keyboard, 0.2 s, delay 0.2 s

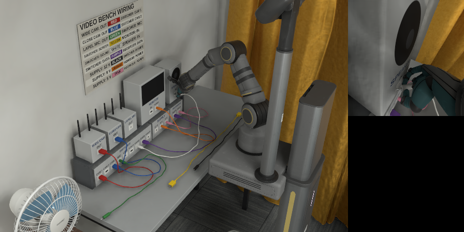R 20 1021 1882, -45 86 26, 50 0 87, 0, tips 8 29 89, 20 44 91, 6 38 53. Base. Camera 1174, 0 52 85, 100 0 0

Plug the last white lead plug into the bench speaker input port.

> d6 s4 thumb 0 -2 1 index 0 1 1
